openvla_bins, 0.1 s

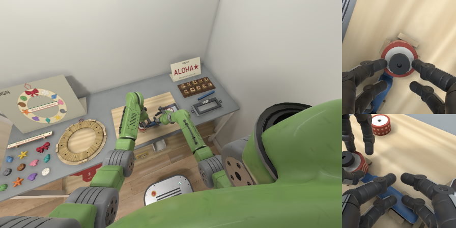R -94 29 887, -63 6 78, 50 -74 45, 5, tips 18 -11 146, 18 10 147, -18 11 146, -18 -11 146. L -185 61 867, 0 53 85, -76 -55 34, 34, tips 19 25 147, 18 -25 147, -18 -25 147, -18 25 147. Base. Camera 832, 0 -53 -85

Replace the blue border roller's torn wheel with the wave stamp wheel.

128 128 128 128 128 128 11 128 128 128 128 128 128 128 128 128 128 128 128 125 127 129 128 106 92 69 128 128 128 128 128 128 128 128 128 128 128 128 128 128 128
